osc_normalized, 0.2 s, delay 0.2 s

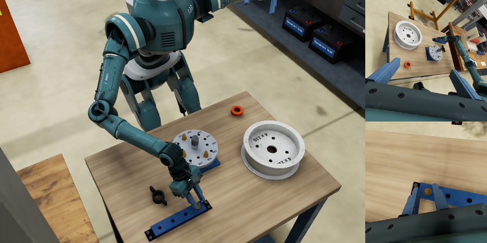R 641 -368 60, 54 10 -84, 20 -98 1, 28. L 326 237 428, 49 -64 -59, -49 -76 43, 110. Base. Camera 1050 -805 1137, -50 44 -75, 66 75 0

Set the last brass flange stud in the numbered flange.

[0.000, -0.001, -0.007, 0.000, 0.000, 0.000, 0.48, 0.000, 0.000, 0.000, 0.000, 0.000, 0.000, -1.00, 0.000, 0.000, 0.000]
